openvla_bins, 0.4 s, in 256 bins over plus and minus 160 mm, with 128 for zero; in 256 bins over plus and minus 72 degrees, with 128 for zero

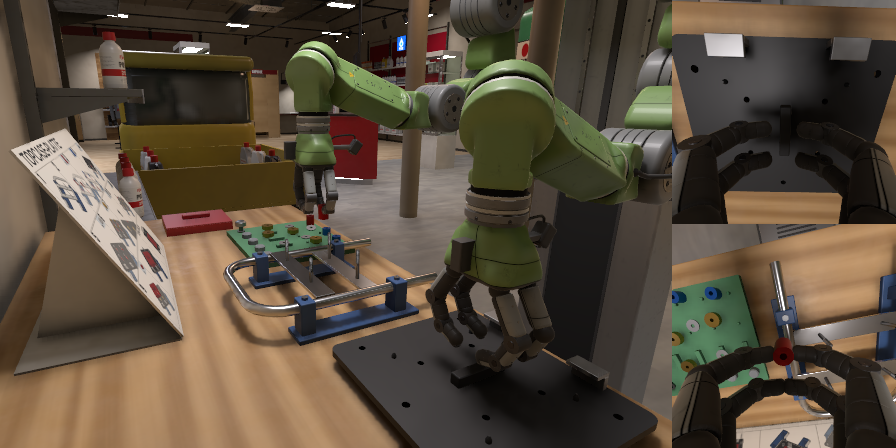R -41 -19 788, -1 96 28, 30 27 -92, 13, tips 18 -15 130, 18 15 130, -18 6 127, -18 -6 127. L 159 139 461, 0 96 27, 46 24 -85, 24, tips 18 20 131, 18 -20 131, -18 -20 131, -18 20 131. Base. Camera 302, 0 -96 -28

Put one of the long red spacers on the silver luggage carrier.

156 148 58 128 129 128 0 128 128 128 128 128 128 128 128 128 128 128 128 128 128 128 128 128 128 48 128 128 128 128 128 128 128 128 128 128 128 128 128 128 128
